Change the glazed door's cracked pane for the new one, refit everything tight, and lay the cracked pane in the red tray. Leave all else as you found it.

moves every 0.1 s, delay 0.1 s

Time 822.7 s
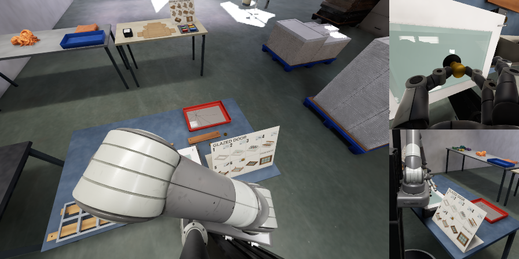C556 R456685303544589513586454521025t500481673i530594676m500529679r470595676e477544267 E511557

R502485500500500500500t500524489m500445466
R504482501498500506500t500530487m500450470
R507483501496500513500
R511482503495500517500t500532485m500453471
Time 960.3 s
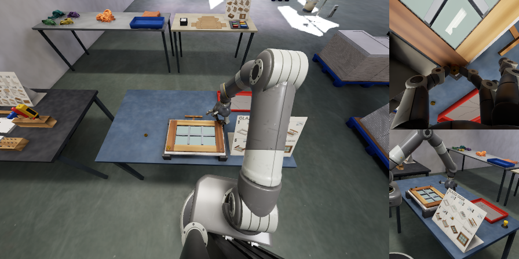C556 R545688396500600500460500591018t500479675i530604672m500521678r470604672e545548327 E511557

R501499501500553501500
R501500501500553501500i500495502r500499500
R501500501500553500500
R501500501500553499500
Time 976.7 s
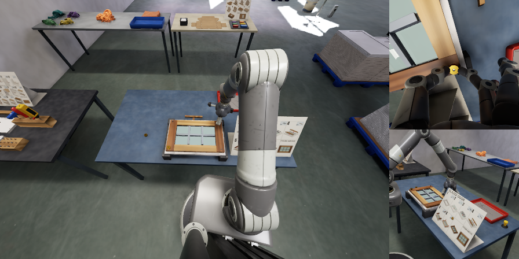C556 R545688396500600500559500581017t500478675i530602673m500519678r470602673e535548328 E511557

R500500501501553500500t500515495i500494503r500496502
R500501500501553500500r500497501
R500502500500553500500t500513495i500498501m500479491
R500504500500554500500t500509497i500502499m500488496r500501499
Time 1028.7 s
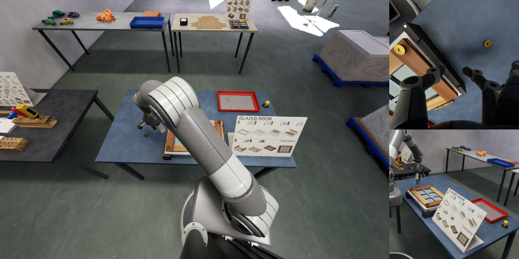C556 R429684377500600499420501559040t500467676i530625657m500530678r470624657e482562313 E511557

R448506516501485501500
R452507514501486501500
R460518511501488501500
R470531509501491501500
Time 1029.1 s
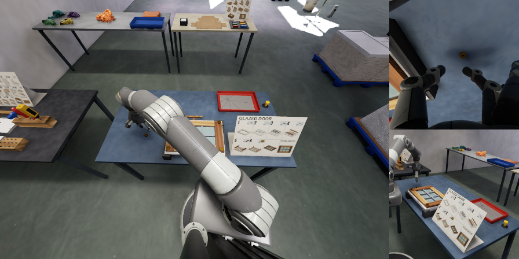C556 R408689383501600500409501541040t500468676i530625657m500530678r470625657e473583319 E511557

R484534505
R496527502500499501500
R501514501
R501505501
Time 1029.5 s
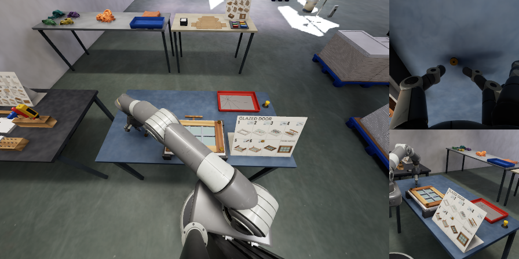C556 R404700385501600499407501537040t500468676i530625657m500530678r470625657e470595321 E511557

R500501500501500501500
hold
hold
hold
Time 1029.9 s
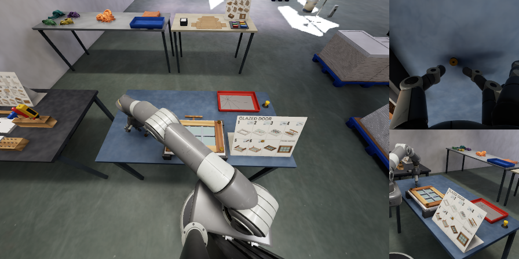C556 R404701385500600500407500537040t500468676i530625657m500530678r470625657e470594321 E511557

hold
R501508500
R502517499
R502523499
R501522500t500505500m500495500
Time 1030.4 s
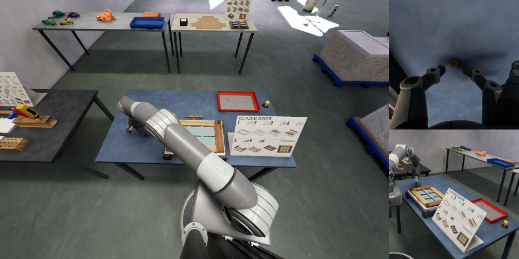C556 R405706384500600500407500537040t500468676i530625657m500530678r470625657e470598322 E511557

R501519500m500494500
R500512500t500505500m500494500
R501506500t500505500m500494500
Rt500505500m500494500
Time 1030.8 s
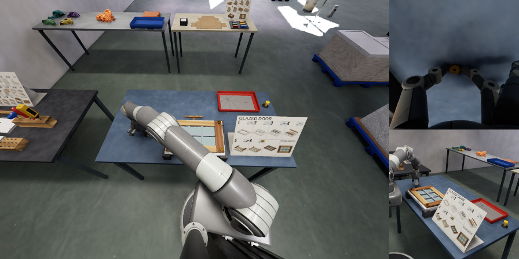C556 R405713384500600500407500537029t500472676i530625657m500524678r470625657e470602322 E511557

R500501500t500505500m500494500
Rt500505500m500494500
Rt500501500m500498500
Rt500504498i500498502m500494497r500498501
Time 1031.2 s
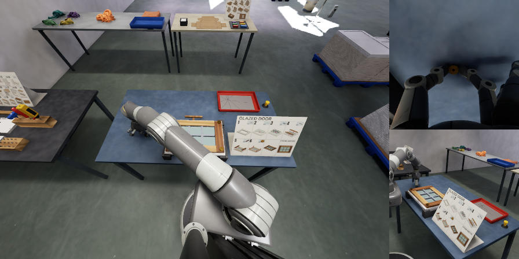C556 R405713385500600500407500537021t500475676i530625657m500520679r470625657e469602323 E511557

Rt500508497i500493506m500488495r500494505
Rt500510496i500493506m500485494r500493506
Ri500492506r500492506
Rt500510497i500492506r500492506
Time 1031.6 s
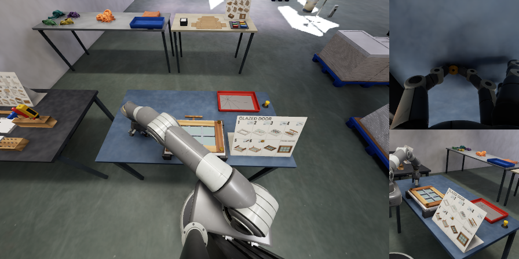C556 R405713384500600500407500537019t500476675i530618663m500518678r470618663e469602322 E511557

R500499500i500492506r500492506
R500490500i500492505r500492505
R501477500i500492505r500492505
R505462501500499500500i500492505r500492505
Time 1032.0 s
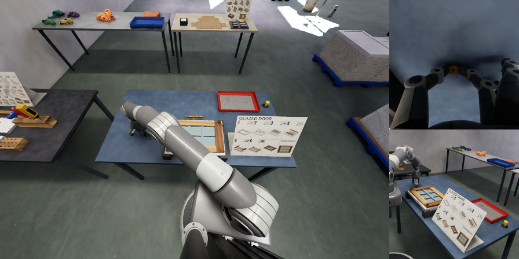C556 R405708384500600500407500537019t500476676i530608670m500518678r470607670e470598322 E511557

R512454503500496500500i500492505r500492505
R522461507500484500500i500492504r500492504
R533473510499471500500
R540479513499465499500
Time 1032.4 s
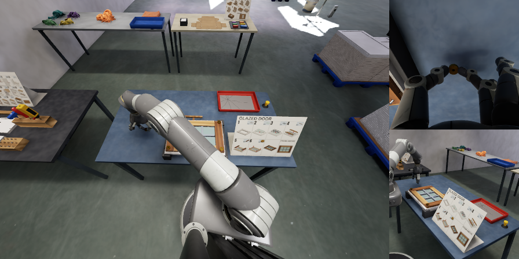C556 R414692387499600500401499513019t500476676i530598675m500518678r470598675e478581323 E511557

R543478514500464499500i500496501r500496501
R544477513500464500500
R545476514499464500500e531473507
R545477514499465499500e530477506
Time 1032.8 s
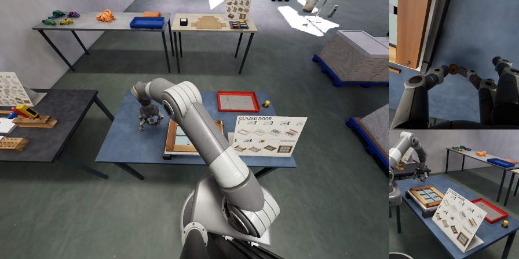C556 R434682393499600500410499457019t500476676i530594676m500518678r470594676e492567326 E511557

R544478513500465499500
R544478513500465499500
R542481513500466499500
R531501510499475500500
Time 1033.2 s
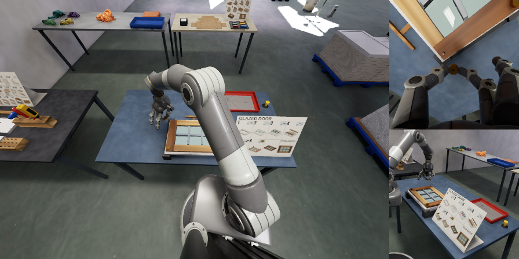C556 R453673398500600501445500416019t500476676i530594676m500518678r470594676e507558328 E511557

R520521507499485500500
R509528504500493499500
R503524501
R501513499
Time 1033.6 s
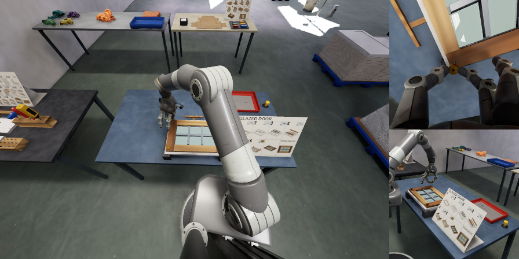C556 R459683400500600500458500409019t500476676i530594676m500518678r470594676e509562332 E511557

R500504500
hold
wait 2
R499501499
R498503498500499500500
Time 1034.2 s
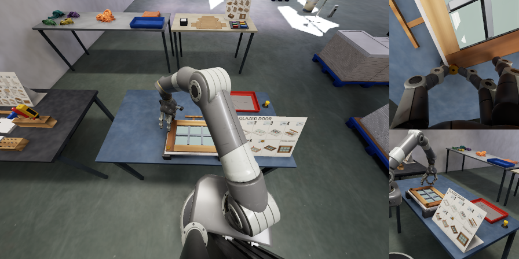C556 R459684400500600500457500410019t500477676i530594676m500518678r470594676e509563333 E511557

R498505498
R499505499
R501505500
R501504500
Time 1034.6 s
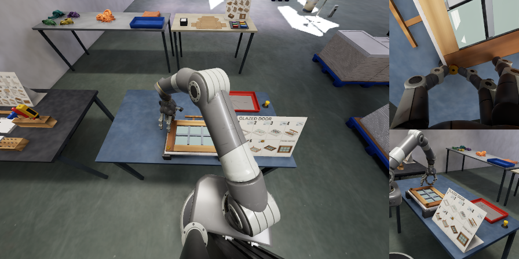C556 R458686399500600500458500409019t500477676i530594676m500518678r470594676e508564333 E511557

R500504500
R500505500
hold
R500501500
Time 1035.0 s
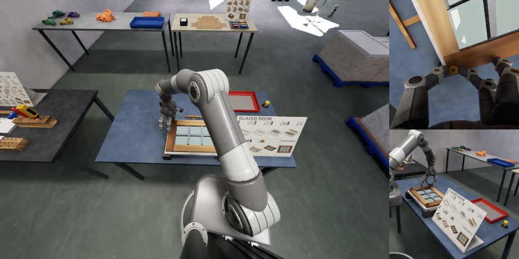C556 R458688400500600500458500409019t500477676i530594676m500518678r470594676e508565334 E511557

hold
hold
R500500500500507501500t500512496i500501500m500482493r500502500
R501500500500528501500t500516494m500477490r500501500
R501500500500546500500
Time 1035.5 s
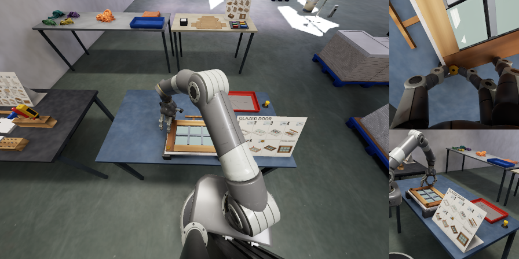C556 R458688400499600500448500414018t500477676i530595676m500518678r470595676e507564333 E511557

R501500500499552500500t500516494m500476490
R502500500499554500500e483500490
R502500500500554500500
R502500499500553499500
